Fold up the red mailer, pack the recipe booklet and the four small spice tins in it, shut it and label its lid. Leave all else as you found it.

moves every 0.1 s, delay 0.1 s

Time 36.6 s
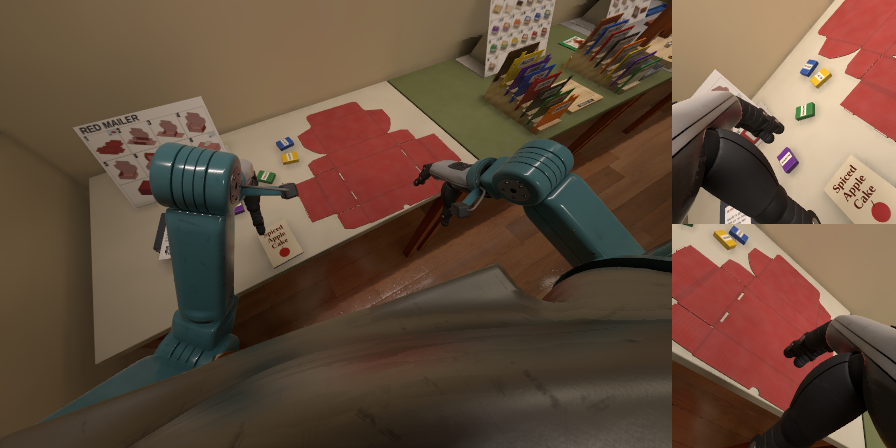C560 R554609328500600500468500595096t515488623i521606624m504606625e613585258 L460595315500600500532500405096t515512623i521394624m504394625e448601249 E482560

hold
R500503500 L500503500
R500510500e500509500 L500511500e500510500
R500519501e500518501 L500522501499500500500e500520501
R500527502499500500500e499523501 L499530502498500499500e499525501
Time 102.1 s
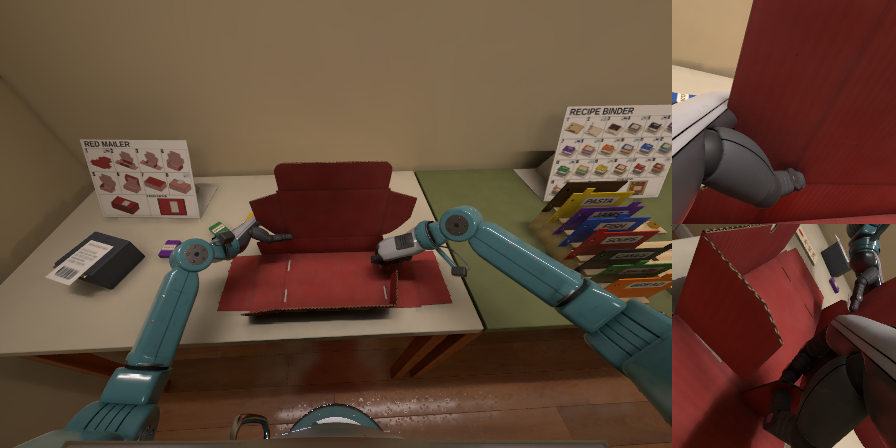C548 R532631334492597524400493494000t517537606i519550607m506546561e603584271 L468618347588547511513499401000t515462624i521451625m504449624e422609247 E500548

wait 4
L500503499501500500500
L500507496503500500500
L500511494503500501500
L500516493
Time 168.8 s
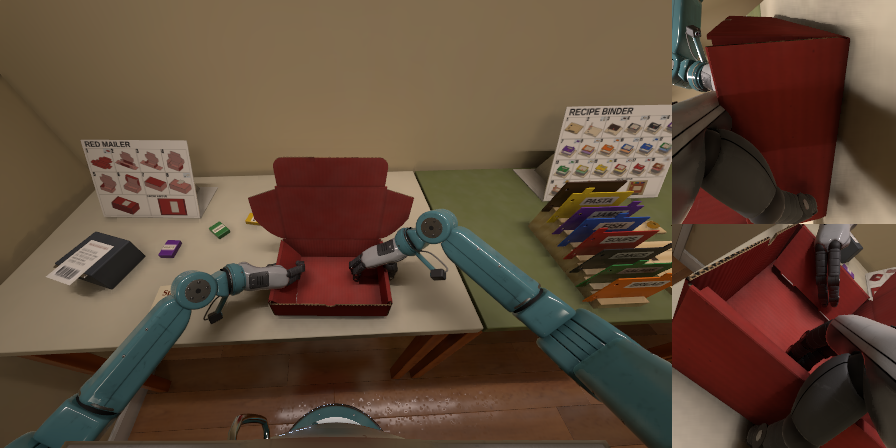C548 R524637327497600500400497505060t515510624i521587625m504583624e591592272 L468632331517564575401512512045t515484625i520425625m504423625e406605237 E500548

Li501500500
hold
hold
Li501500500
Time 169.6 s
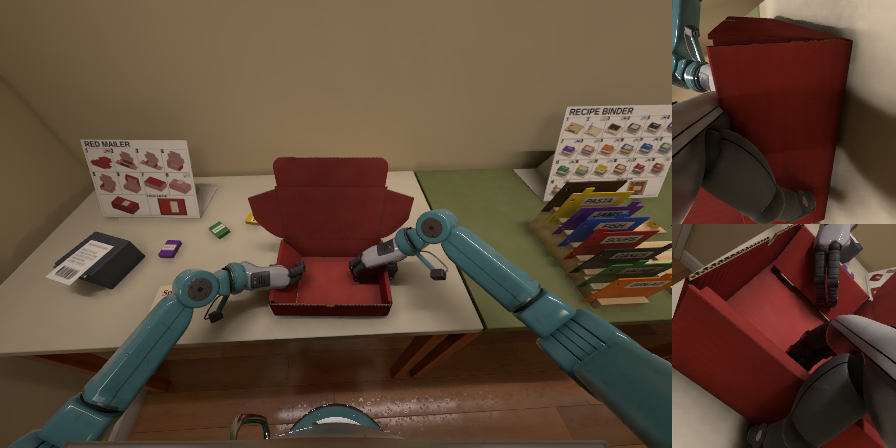C548 R524636326497600500400497505060t515510624i521587625m504583624e591592272 L468632330514566574401509511039t515479625i522423625m504428625e407606236 E500548

L497502499496491509500t500501500i499500500m500505500
L496502499494489510500m500505500
L496502500495491508500t500491499i500505500m500502499
L497501501498495504500t502476494i500515497m500507497
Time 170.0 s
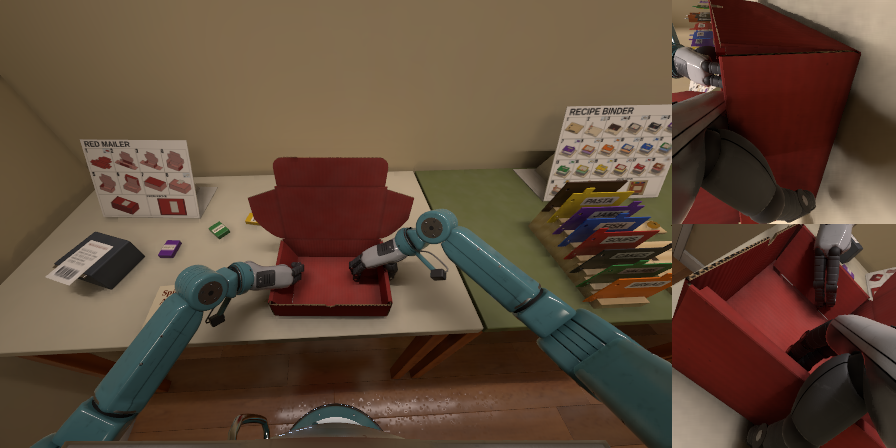C548 R524636326497600500400497505060t515510624i521587625m504583624e591592272 L466633330496572569400497498036t515478625i521424625m504430626e412608236 E500548

Lt504464487i499523494m500512495
Lt504469486i499522493m500512495
L500500500t503471486i499523492m501514495
Lt503471487i500522493m501514496
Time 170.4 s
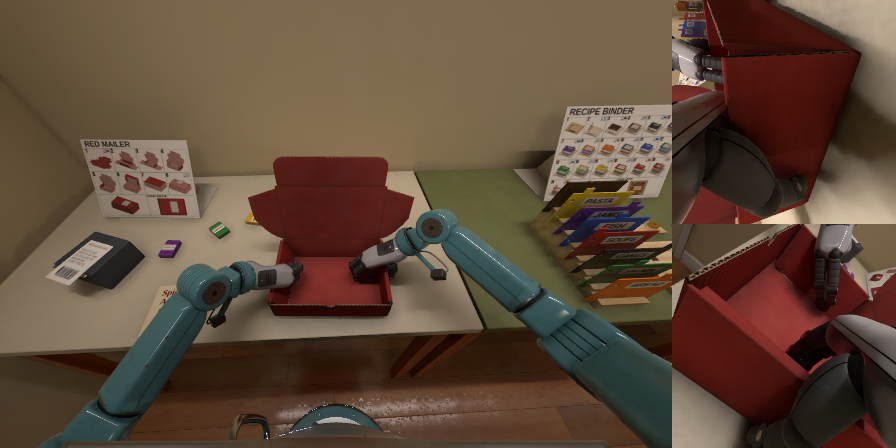C548 R524636326497600500400497504060t515510624i521587625m504583624e592592272 L465633330494572569400496496014t516464621i520434624m504436623e413608236 E500548

Lt503472487i500519494m501512496
Lt503472487i500516495m500511497
Lt499491500i499517491m500517489
Lt503475490
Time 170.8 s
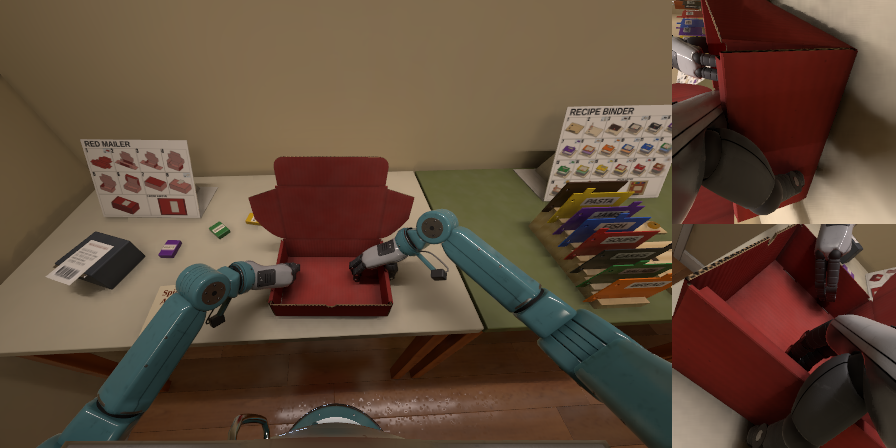C548 R524637326497600500400497505060t515510624i521587625m504583624e592592272 L465633330494572569400495496004t515463622i519444622m505444622e413608236 E500548

Lm500514490
Li503512493m499511493
Li503511494
hold
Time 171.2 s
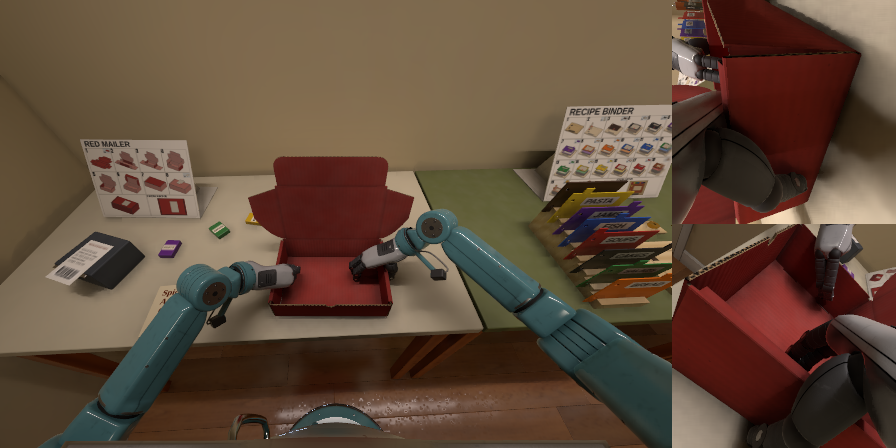C548 R524637326497600500400497504060t515510624i521587625m504583624e592592272 L465633330494572569400496496003t516464624i522446621m507446620e413608236 E500548

hold
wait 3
L501504501504501499500
L501507502508501498500
L501510502507501499500
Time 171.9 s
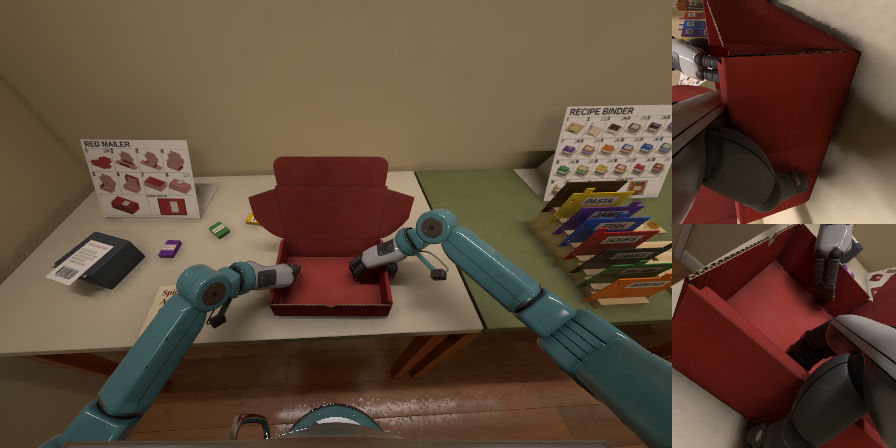C548 R524637326497600500400497505060t515510624i521587625m504583624e592592272 L465633330495569572400497496003t516465624i522447620m507446620e412608234 E500548

L502513502505501500500
L502513502
L502513502
hold
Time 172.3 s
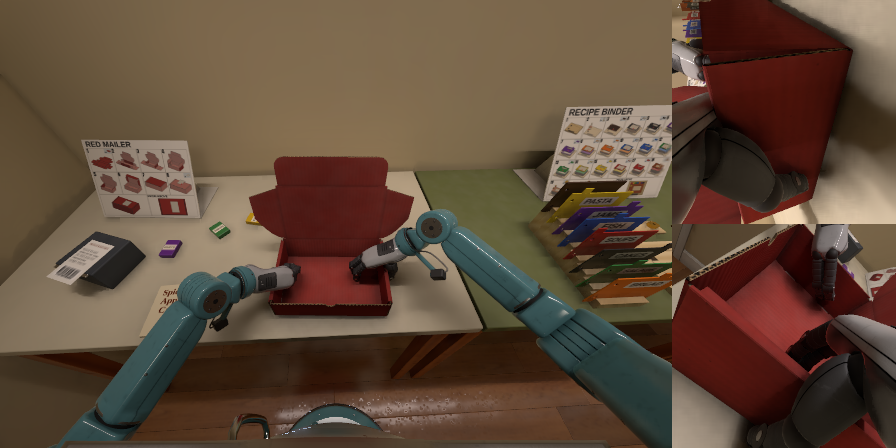C548 R524637327497600500400497505060t515510624i521587625m504583624e591593272 L465633331495567574400497495003t517465624i523447620m507446620e413608234 E500548

hold
Lt501485495i499506497m499506497
Lt501500500i500500501m500501500
Lt500501500i500499500m500499500
Lt500501500i500498500m500498500
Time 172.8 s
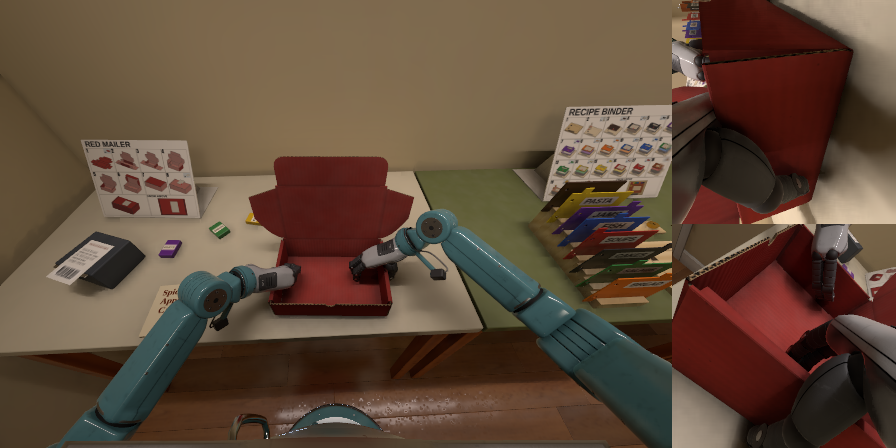C548 R524637326497600500400497505060t515510624i521587625m504583624e591593272 L466634331495567574400498496007t516468624i523447621m507446620e413608234 E500548

Li500497500m500497500
Lt500500499i501497500m501497500
Lt500509499i501487503m500488503
Lt500517499i500479504m499481504
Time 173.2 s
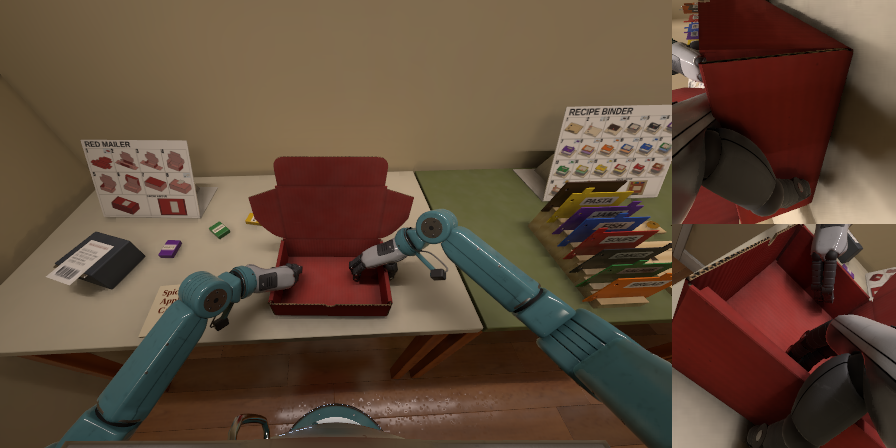C548 R524637326497600500400497505060t515510624i521587625m504583624e591592272 L466634331496567574400498497016t516471624i523441621m507441621e412608234 E500548

Lt499521500i499474504m498477504
Lt499519500i498476502m498478502
Lt499512501i498484501
Lt500505500i499493500
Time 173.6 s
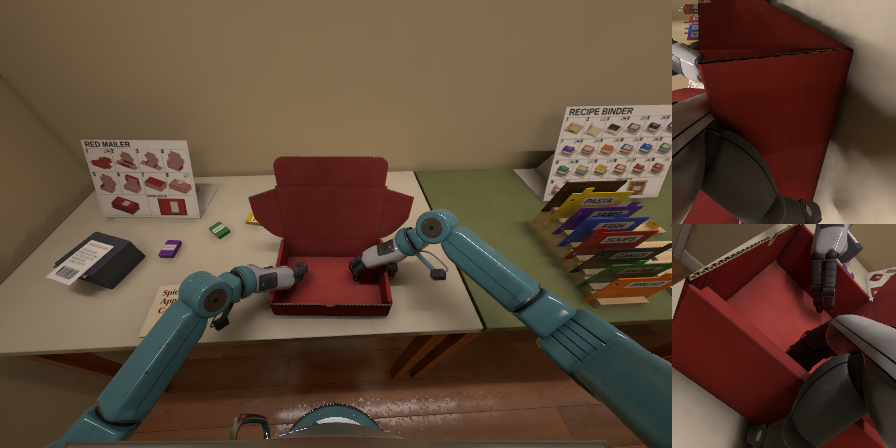C548 R524637326497600500400497505060t515510624i521587625m504583624e591593272 L466634331496567574400498497068t515495624i522410626m505414625e412608234 E500548

Lt500501500i499500500m499497500
Li500502500
R503500499
R505484500500500499500
R505467501500501501500
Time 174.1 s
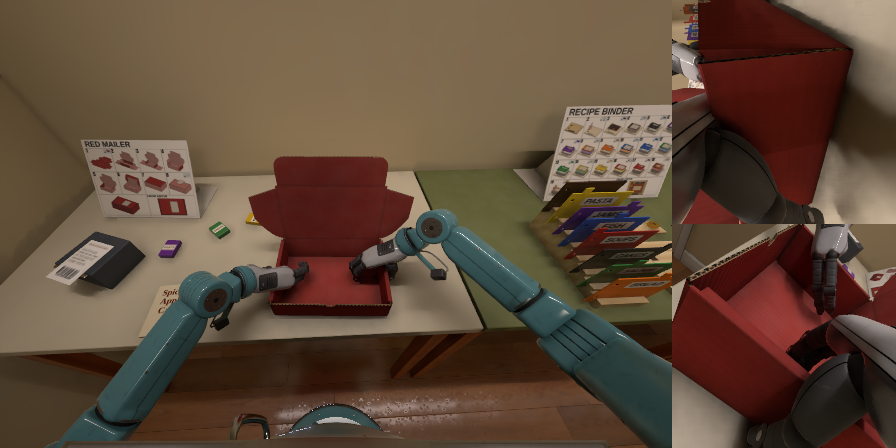C548 R525636326498600500400498505059t515510624i521586625m504582625e593592272 L466634330496567574400498497070t515496624i521410626m504411625e412608234 E500548

R505459501500501502500t500499500i500498500m500502500
R509460501500502502500 L497505500
R515463500500503503500e514492498 L496494498
R527470497500507503500 L495478496504502499500e493497495
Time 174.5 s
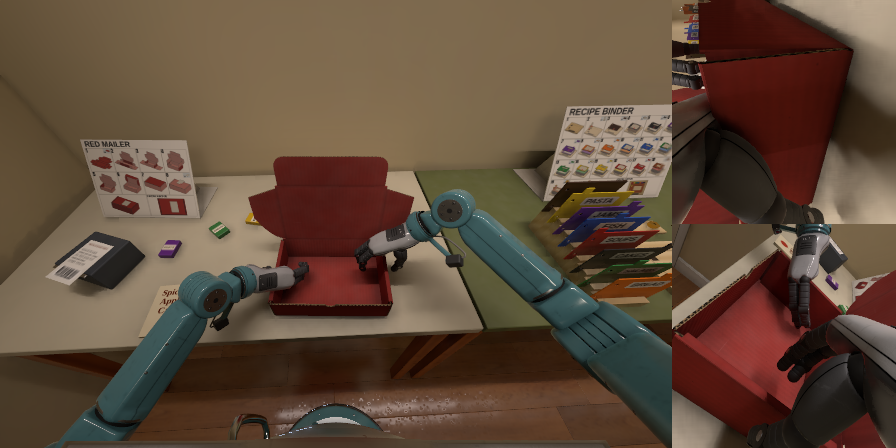C548 R528619326495600500400495507059t515510624i521585625m504583625e598587273 L466633330496567574400498497070t515496624i521411626m504411625e412608233 E500548

R539482493500511501500 L495460493504503497500e487494499
R548492491500513500500 L489453489500503497500e480490504
R551498491500513500500 L480454485496503497500e473486505
R551500492500513500500 L469463481491502498500e468481501
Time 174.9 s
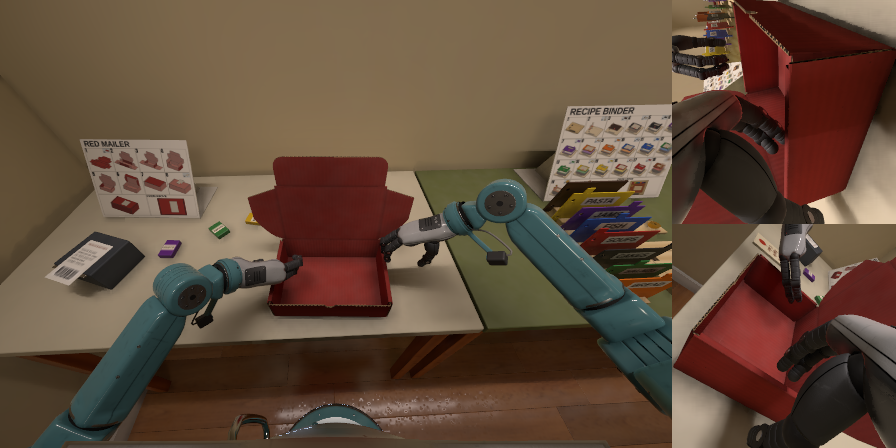C548 R545612323493600502403493523060t515510624i521584625m504584625e612583261 L462617326501566575400501500070t515496624i521411626m504411625e404604234 E500548

R550500491499514500500 L459474477487499499500e464477496
R550500491499514500500 L453481476485498499500e464474490
R550500491500513500500 L452484475484498499500e466473487
R551500492500513499500 L453485473484498500500e470472485
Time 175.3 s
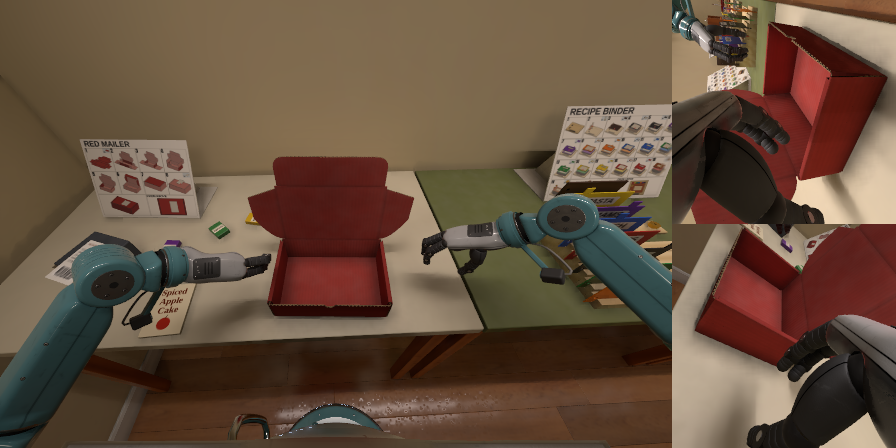C548 R566611319493600503409493542060t515510624i521584625m504584625e624575246 L445606316502578562400503499070t515496624i521411626m504411625e389594230 E500548

R551500491500513499500 L455488470483497500500e474474483
R551500491500513500500 L463492469482497500500e480478485
R551500491500513500500e511480470 L476499471481497500500
R540500493499510500500e505489478 L488505472480497500500
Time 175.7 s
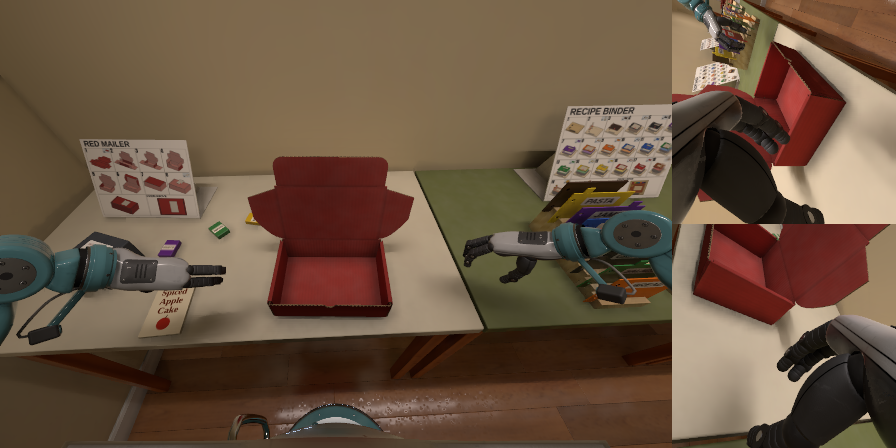C548 R588611316494600505419492558060t515510624i521584625m504584625e631564232 L429602303501591542400503495070t515496624i521411626m504411625e381585224 E500548

R520500496499505499500e501496490 L496509470479497500500
L499511469479497500500
L501513469480497500500
R500501500 L502510475484498500500
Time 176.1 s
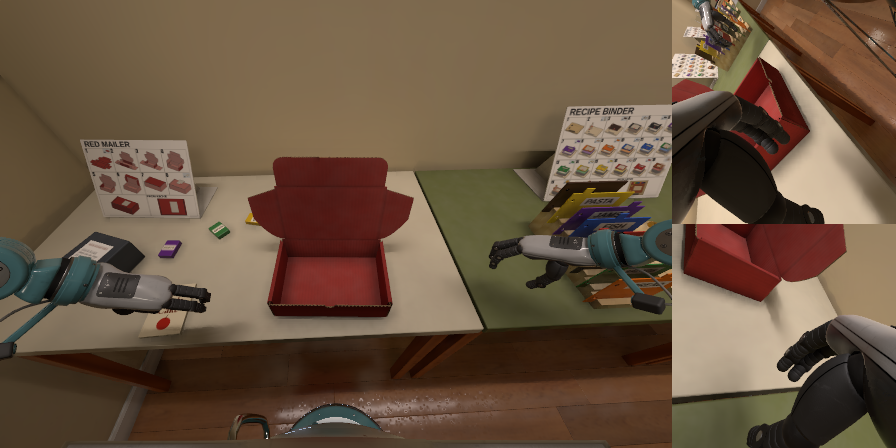C548 R595611315495600505423493564060t515510624i521584625m504584625e632564230 L427607289500599514400502490070t515496624i521411626m504411625e379581221 E500548

L502505487492499500500
hold
hold
hold
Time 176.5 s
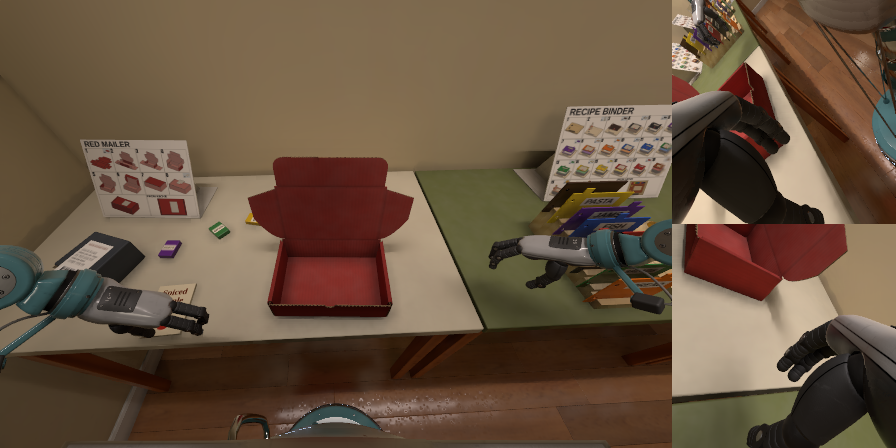C548 R595611315495600504423493563060t515510624i521584625m504584625e632564230 L428609284500600504401501489070t515496624i521411626m504411625e378581220 E500548

hold
hold
L499500500
R499500499 L499500499
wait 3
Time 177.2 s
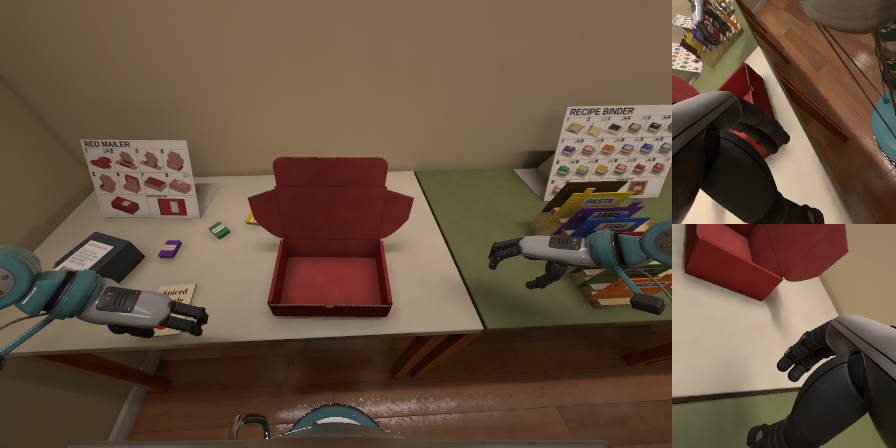C548 R595611314495600504423493563060t515510624i521584625m504584625e632564229 L427608284500600504401501489070t515496624i521411626m504411625e378581220 E500548

hold
B505507500
B514519500
B524531499
B531539499
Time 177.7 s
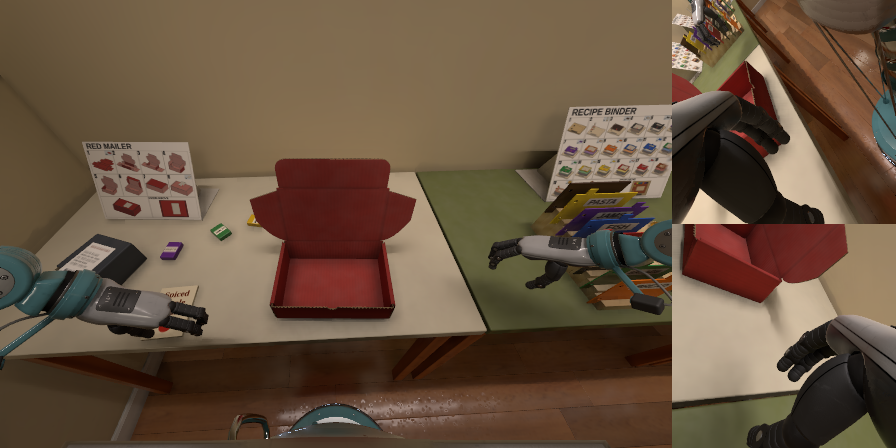C548 R595611315495600505423493563060t515510624i521584625m504584625e629564232 L427608284500600504401500489070t515496624i521411626m504411625e376581222 E500548

B533542499
B532541499
B528536499
B521527500
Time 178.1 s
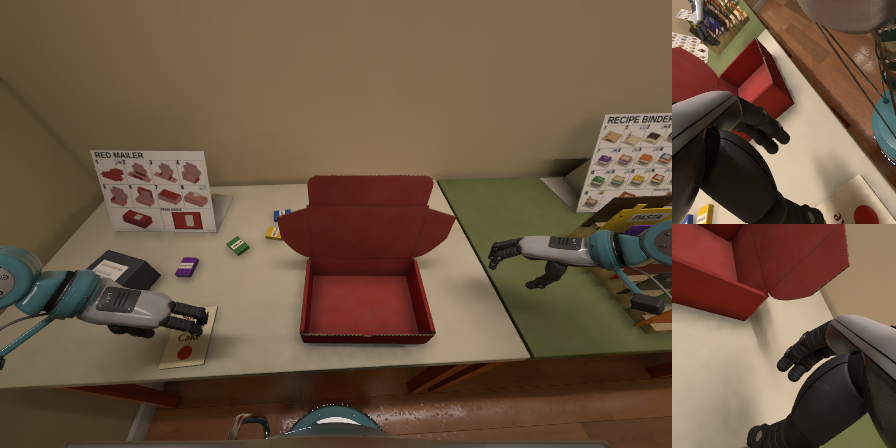C548 R595611314495600504423493563060t515510624i521584625m504584625e630564231 L427609283500600504401501489070t515496624i521411626m504411625e377581221 E500548

B511514500
L503499499500500500500
hold
L501499499
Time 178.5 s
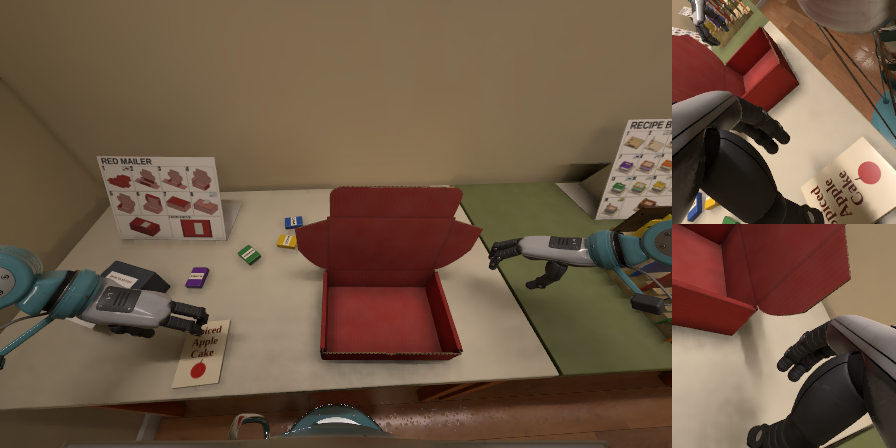C548 R595611314495600504423494563060t515510624i521584625m504584625e632564229 L428609284501600503401501489070t515496624i521411626m504411625e379581220 E500548

hold
hold
hold
hold
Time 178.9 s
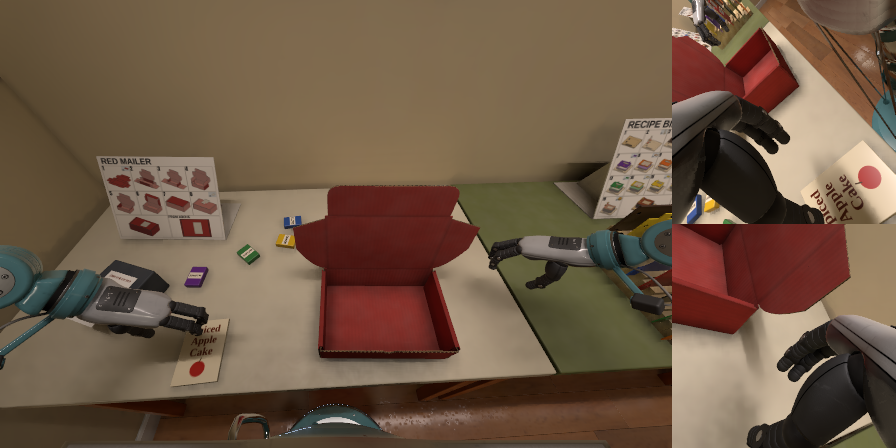C548 R595611314495600504423493563060t515510624i521584625m504584625e632564229 L427608284501600503401501489070t515496624i521411626m504411625e378581220 E500548

L500515499t500505500i500495499m500495500
L500529499t500511500i500489499m500489500
L501536498t500515499i500489500m500485500
L501533499t500512499i500492500m500488500
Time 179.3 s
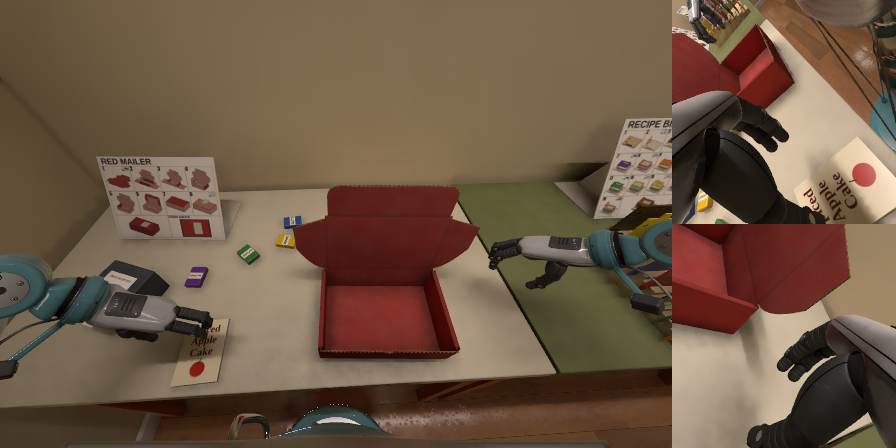C548 R595611314495600504423493563060t515510624i521584625m504584625e632564230 L428616283501600503401501489086t515503624i521403625m504403625e381584217 E500548

L501521499i500494499
hold
hold
hold
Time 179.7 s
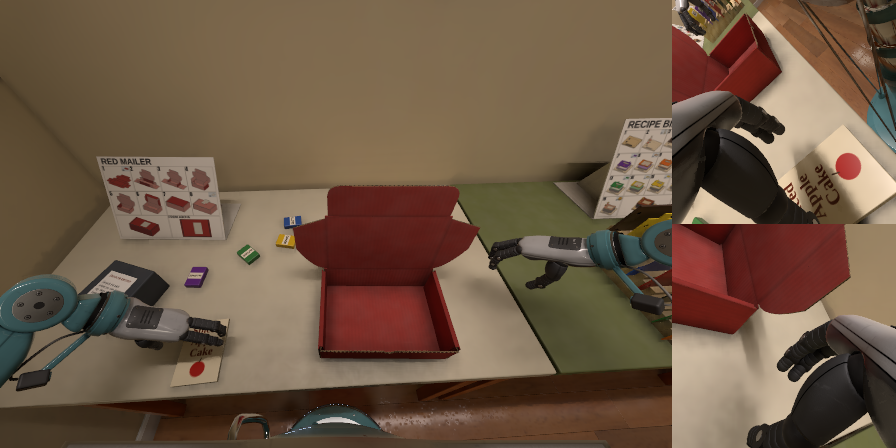C548 R595611314495600504423493563060t515510624i521584625m504584625e632564229 L428623283501600503401501489096t515512623i521395624m504394625e382585215 E500548

hold
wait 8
L499514501
L499527501
L500528501
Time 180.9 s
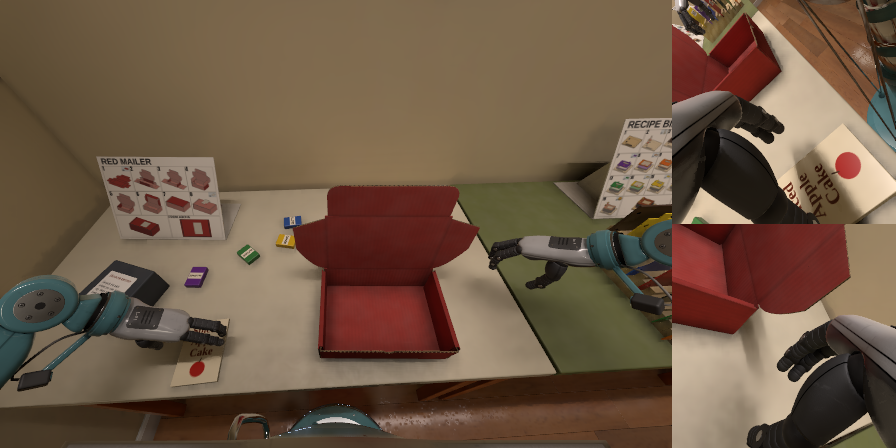C548 R595611314495600504423493563060t515510624i521584625m504584625e632564230 L428627283501600503401501489096t515512623i521394624m504394625e384586215 E500548

L500522501
L500518500
L500515500
L500509500
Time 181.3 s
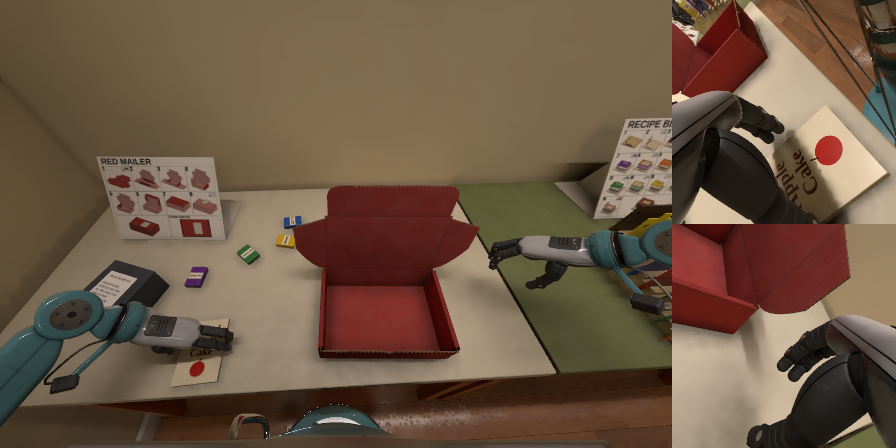C548 R595611314495600504423493563060t515510624i521584625m504584625e632564229 L428636283501600503401501489096t515512623i521394624m504394625e386588214 E500548

L500503500
hold
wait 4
Lt501499500m500499501
hold
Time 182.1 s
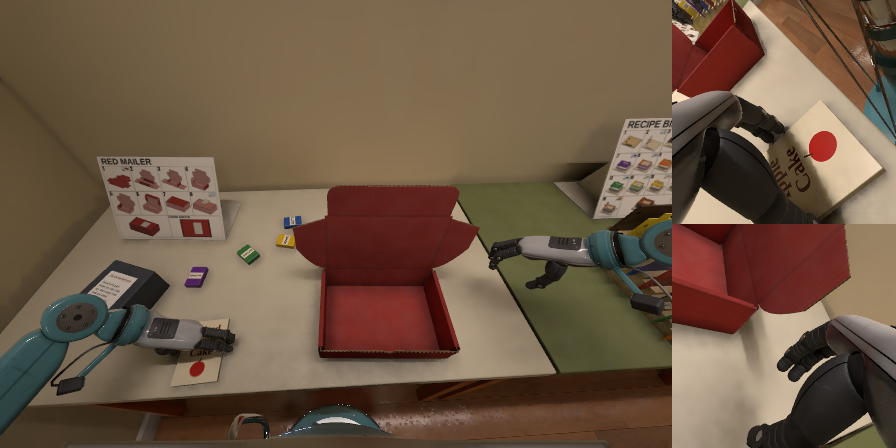C548 R595611314495600504423493563060t515510624i521584625m504584625e632564230 L428637283501600504401502489096t515512623i521394624m504394625e386589214 E500548

Lt500492502i500508501m500504501
Lt500487501i500513501m500510500
Lt500484501i500515501m500512500
Lt500486500i500501500m500512500
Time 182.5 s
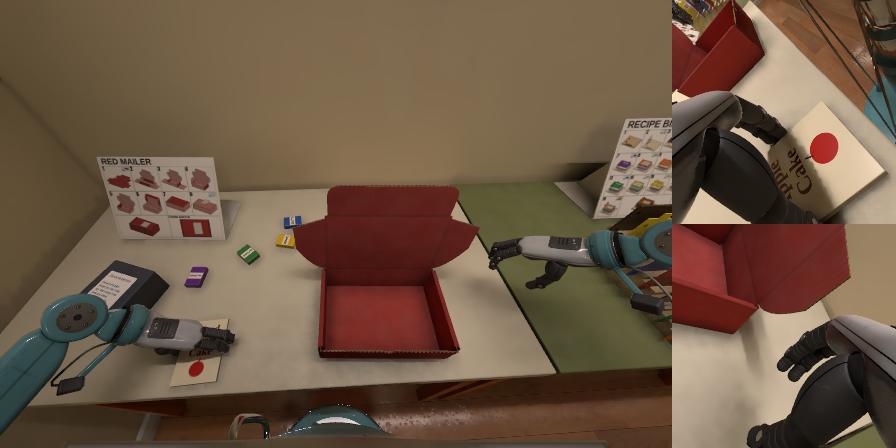C548 R595611314495600504423493563060t515510624i521584625m504584625e632564230 L428637283501600504401501489088t515505624i522404625m504400625e386589214 E500548

Lt500499501i500498501m500513501
Lt500495501i499507501m500501501
Lt500492501i499511501m500502500
Lt500484501m500502500
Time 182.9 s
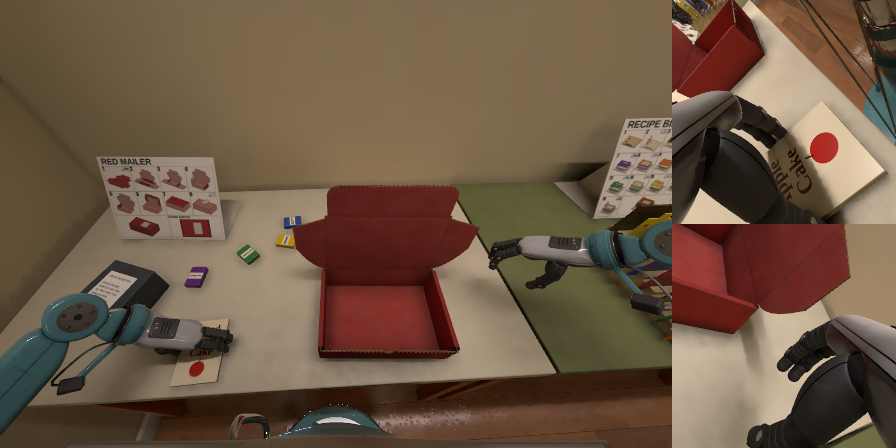C548 R595611314495600504423493563060t515510624i521584625m504584625e632564230 L428637283501600504401501489087t515505624i521404625m504402625e386589214 E500548

Lm500503501
hold
Li500509501m500504501
hold
hold
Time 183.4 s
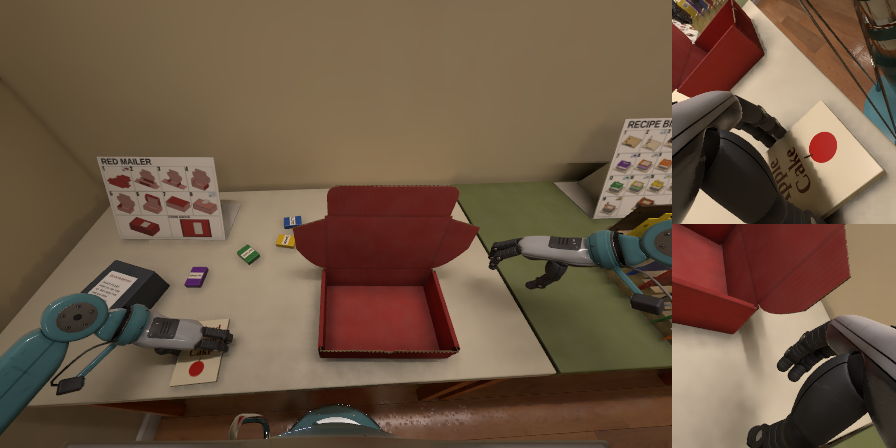C548 R595611314495600504423493563060t515510624i521584625m504584625e632564230 L428637283501600504401501489086t515503624i521403625m504402625e386589214 E500548

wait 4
L499501500
L499499500
L500495500
L500491500
L500484500e498498501
L500482499
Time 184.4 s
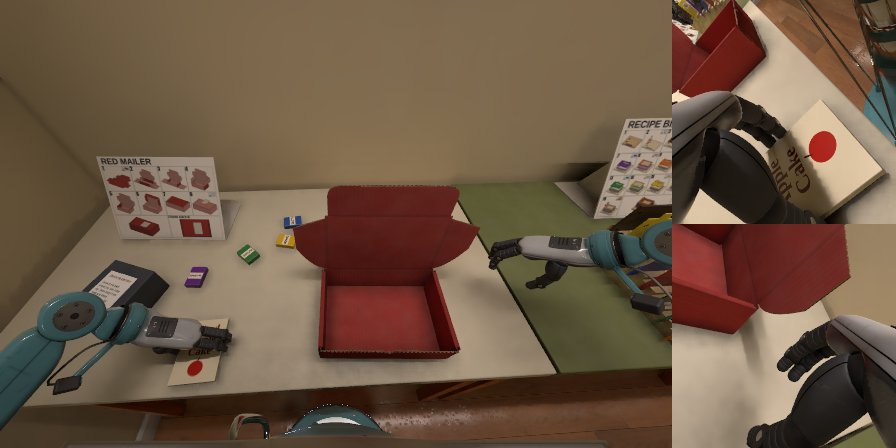C548 R595611314495600504423493563060t515510624i521584625m504584625e632564229 L428635283501600504401501489085t515503624i521403625m504402625e385588214 E500548

L501488500
L500496500
L500499500
hold
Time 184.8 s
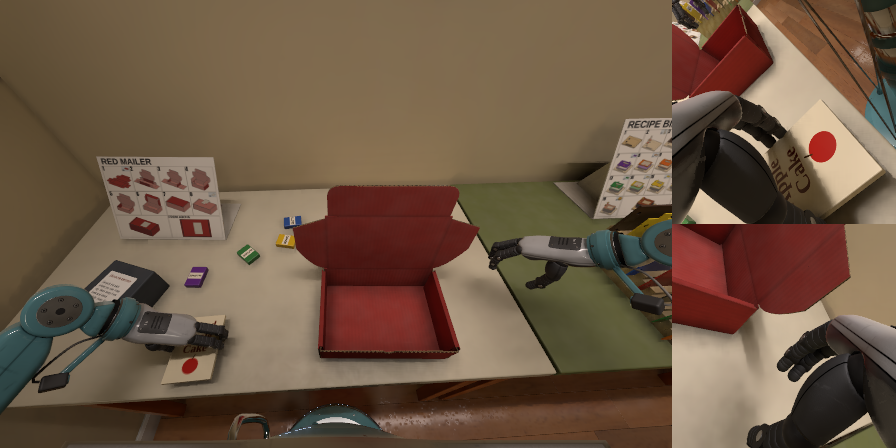C548 R595611314495600504423493563060t515510624i521584625m504584625e632564229 L428630283500600503401501489085t515503624i521403625m504402625e384587215 E500548

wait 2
L512487502
L526475505500501500500
L538474507
L546479508500501500500
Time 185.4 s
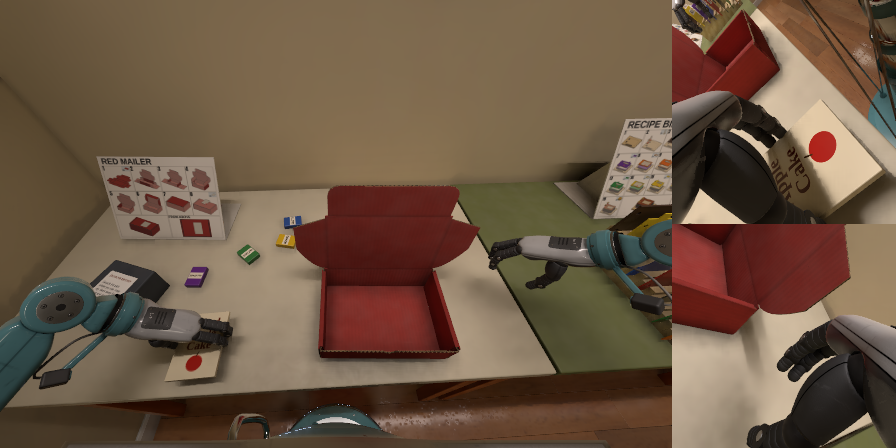C548 R595611314495600504423493563060t515510624i521584625m504584625e632564230 L435624285500600504401501490085t515503624i521403625m504402625e384588221 E500548

L550482508e517520537
L551482509500501499500e525522540
L551482509e529521542
L551483509t502486501i499511501e533518543
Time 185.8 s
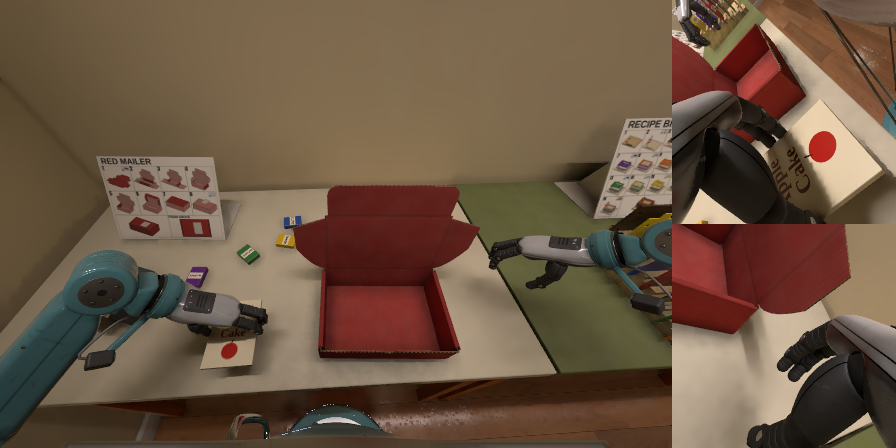C548 R595611314495600504423494563060t515510624i521584625m504584625e632564230 L456616288500600503400500491085t515503624i521403625m504402625e393597238 E500548

L552486508500501499500e538516542
L553487509e542513540
L553490509500501500500e545510537
L553492509500501500500e546506532
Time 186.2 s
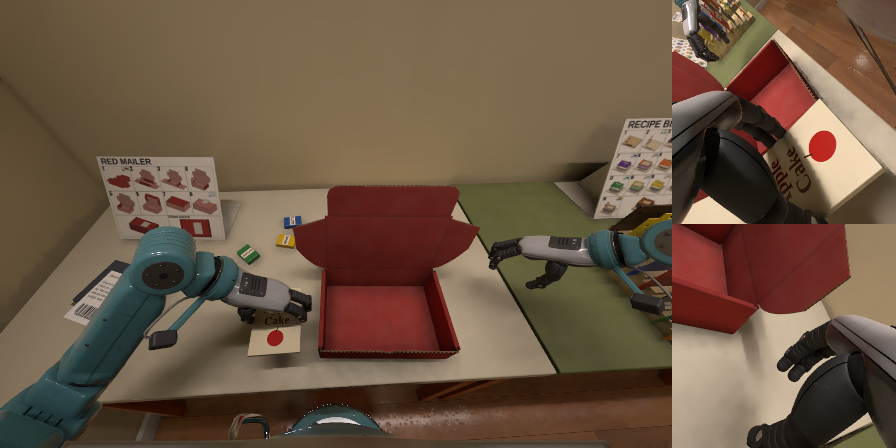C548 R595611314495600504423494563060t515510624i521584625m504584625e632563230 L478610292500600503400501492085t516503624i521404625m504402626e411602256 E500548

L553494509t500486501i500510501e545503527
L553497509501501499500e542500525
L553500509e532493528
L554502509500501499500e524484532
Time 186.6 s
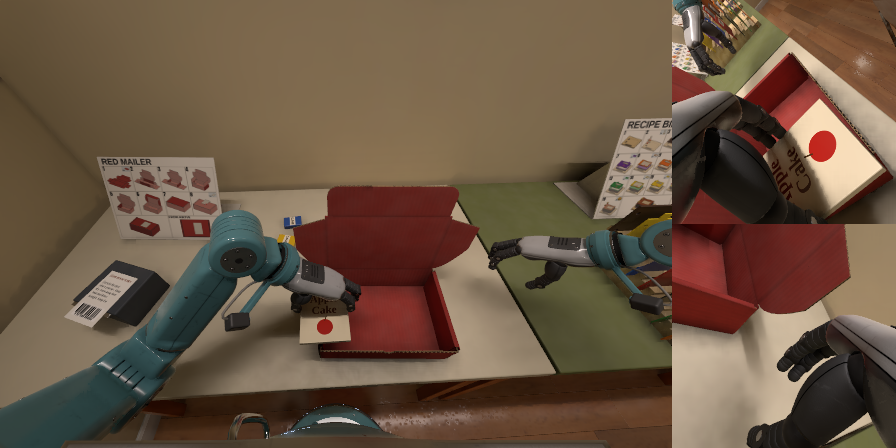C548 R595611314495600504423493563060t515510624i521584625m504584625e632564230 L500609296500600503400500493085t516503624i521404625m504402626e428601268 E500548

L553503509500501499500e522479533
L552505509e530484524
L553506510500501499500
L551507509
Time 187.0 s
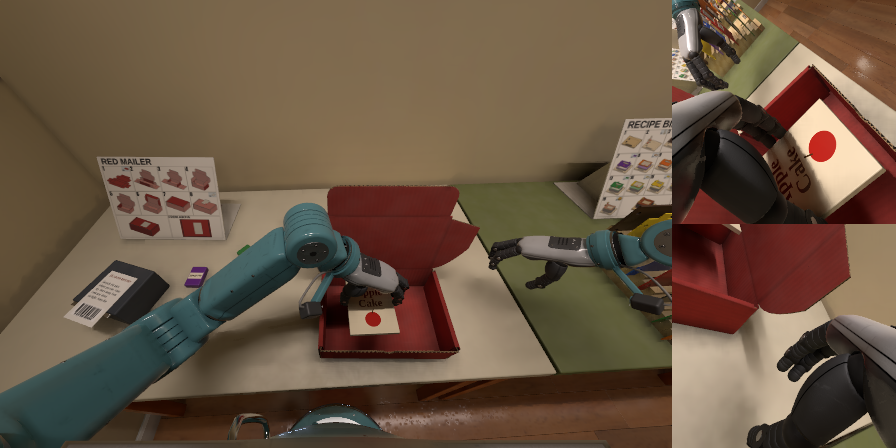C548 R595611314495600504423494563060t515510624i521584625m504584625e632564229 L523610300500600503400500495085t516503624i521403625m504402626e442594279 E500548

L540516507t499486501e525492507
L526526504e508493507
L512520503e499496504
hold
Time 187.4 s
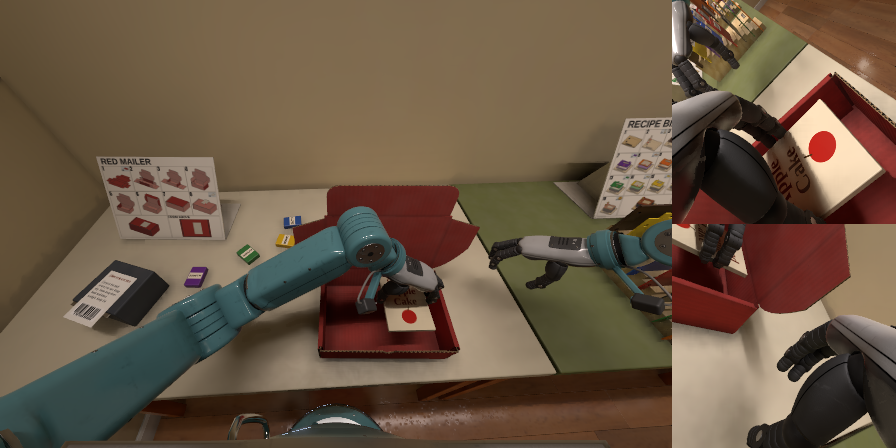C548 R595611314495600504423493563060t515510624i521584625m504584625e632563229 L537618302499600503400499495085t514503624i521403625m504402626e449591282 E500548

hold
L500501500
hold
hold
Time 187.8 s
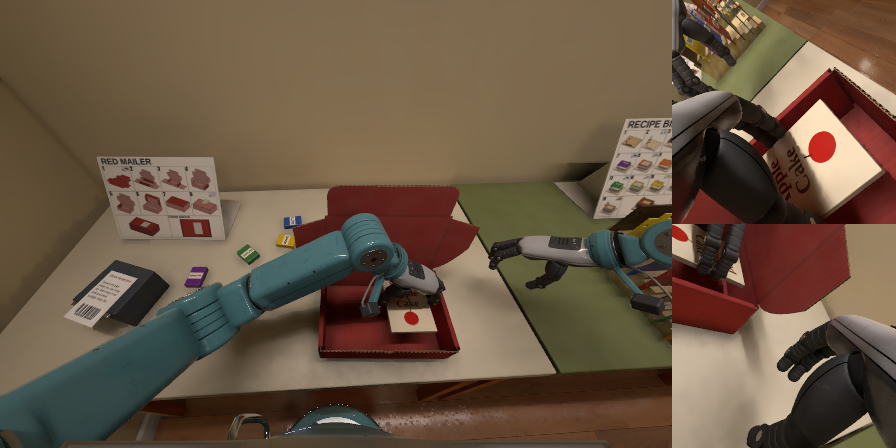C548 R595611314495600504423493563060t515510624i521584625m504584625e632564229 L538618302500600503400500495085t514503624i521403625m504402626e448591282 E500548

L500515500
L499531500
L499538500
L500534500
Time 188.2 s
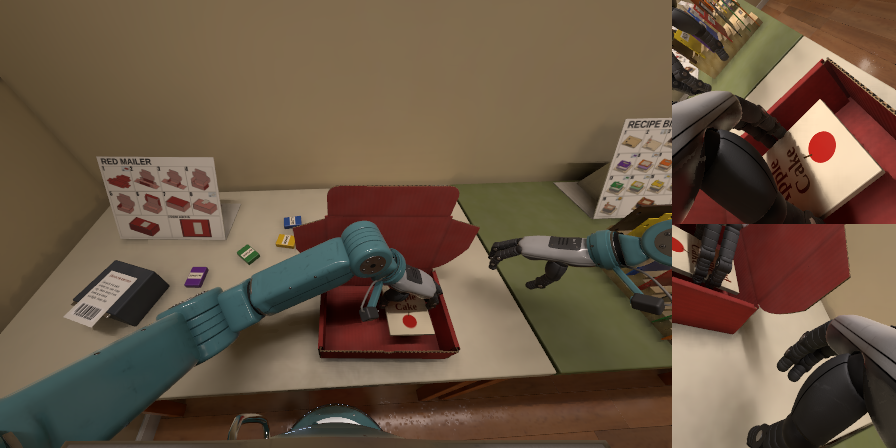C548 R595611314495600504423493563060t515510624i521584625m504584625e632564229 L538627302500600503400501495085t514503624i521403625m504402626e447594279 E500548

L500526500
L499517500
L499508501
hold
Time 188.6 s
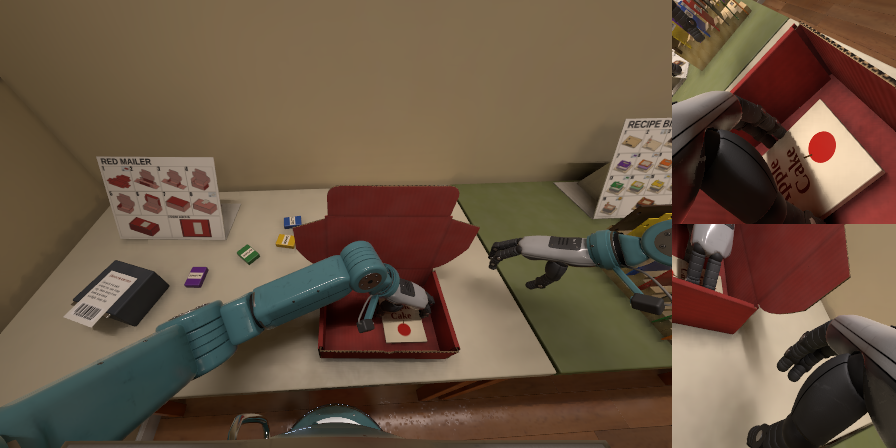C548 R595611314495600504423493563060t515510624i521584625m504584625e632564229 L538636302501600503400501495085t514503624i521404625m504402625e447596276 E500548

L500502500500500500500
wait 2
Lt501493501i500505501m500501500
Lt501500500i500499500m501500500
Lt500501500m500499500
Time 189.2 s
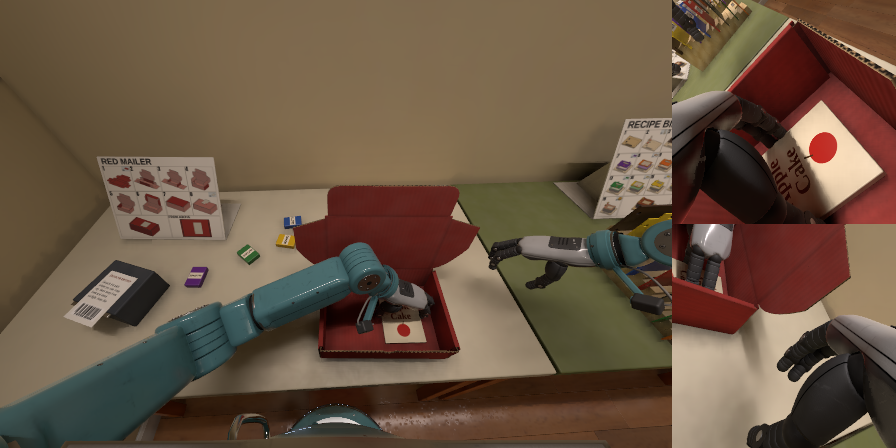C548 R595611314495600504423493563060t515510624i521584625m504584625e632564230 L538636303501600504400502495087t514504624i521403625m504402625e447596276 E500548

Lt500502500i500499500m500498500
Lt500502500i500498500m500497500
Lt500502500i500497500m500496500
Lt500508499i500495500m500491500
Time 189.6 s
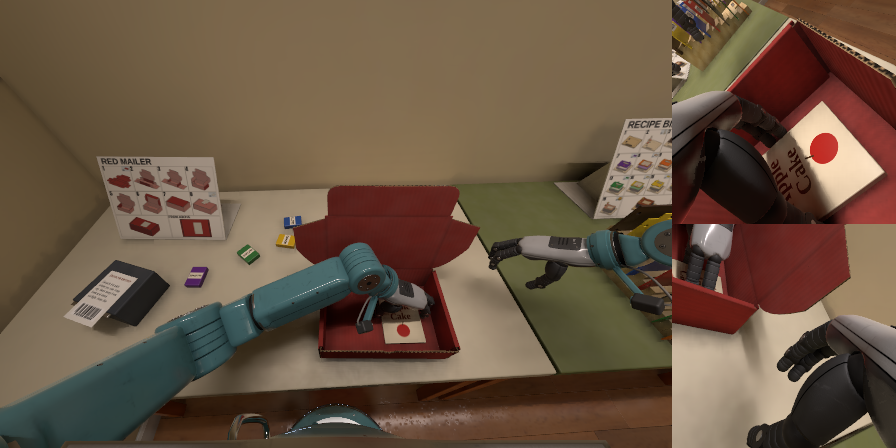C548 R595611314495600504423493563060t515510624i521584625m504584625e632564230 L538636303501600504400502495091t514506624i522400625m504401625e447596276 E500548

Li500495499m500490500
Lt501506498m500491500
Lt501500500i500499500m500494500
Lt501498501
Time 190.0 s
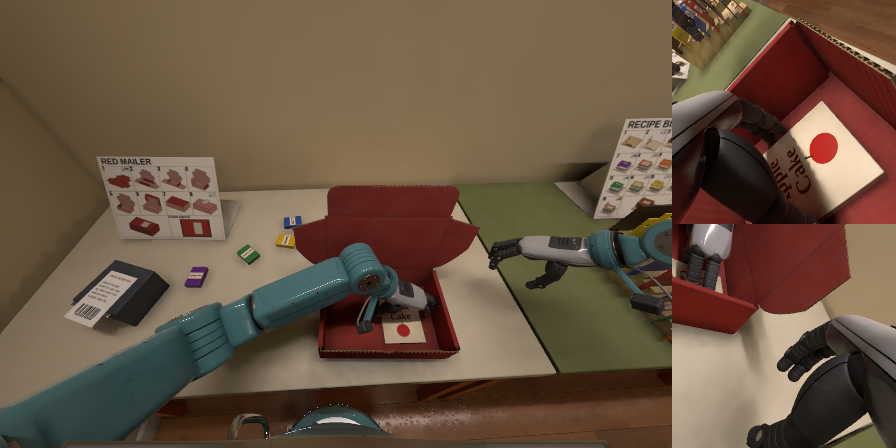C548 R595611314495600504423493563060t515510624i521584625m504584625e632564230 L538637302501600504400502495096t515514622i522395624m504391625e447596276 E500548

Lt500498501m499498500
Lm499500500
hold
Lm500501500
Lt500499500
Lm500502500
Lt500498501
L500496500m500503501
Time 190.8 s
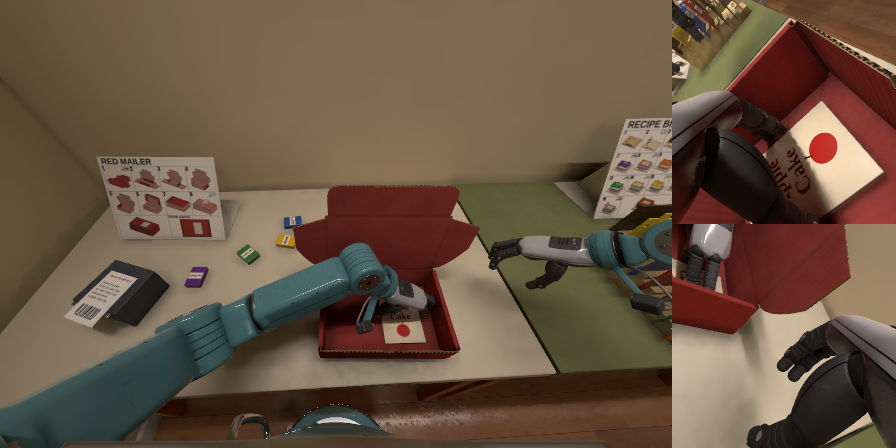C548 R595611314495600504423493563060t515510624i521584625m504584625e632564230 L538637302501600503400502495096t515512623i522395625m504391625e447596276 E500548

L500487500m500503501
L500474501t500499500m500502500
L500463500t500501500
L500456500
